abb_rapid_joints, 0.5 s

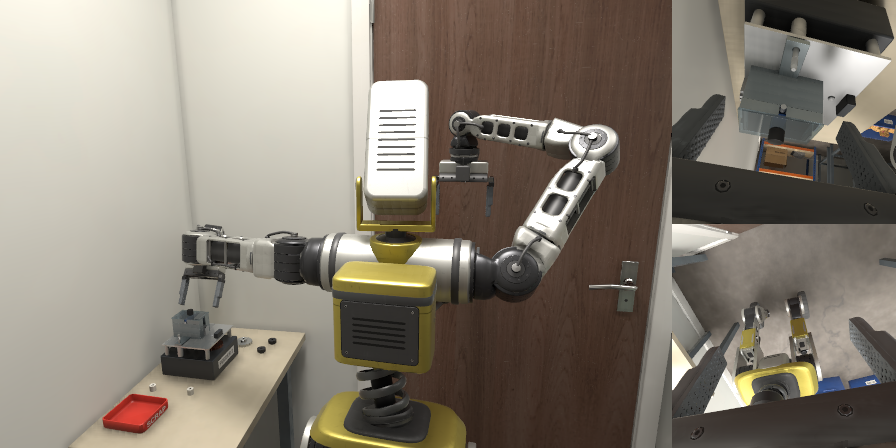R joints 148 33 -106 102 -40 98 -114, 322 -113 465, 0 0 -100, 0 -100 0, 110. L joints 82 77 -90 56 -97 113 -20, 278 625 173, -55 -3 -84, 5 -100 1, 100. Torso joints 447. Base. Camera -868 -159 707, 93 29 -23, 29 -96 -2
T_ROB_R: MoveAbsJ [148.2,32.5,-106.4,101.7,-39.9,97.8,-114.5], vmax, fine, tool0;
T_ROB_R: g_MoveTo 110.0;
T_ROB_L: MoveAbsJ [81.6,77.3,-90.5,56.0,-97.4,113.4,-20.2], vmax, fine, tool0;
T_ROB_L: g_MoveTo 99.9;
Set_torso [446.6];
Set_base [0.0,0.0,0.0];

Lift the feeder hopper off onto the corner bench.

T_ROB_R: MoveAbsJ [148.1,32.5,-106.4,101.7,-39.8,97.9,-114.5], vmax, fine, tool0;
T_ROB_L: MoveAbsJ [79.4,74.1,-91.5,52.0,-97.2,112.0,-20.7], vmax, fine, tool0;
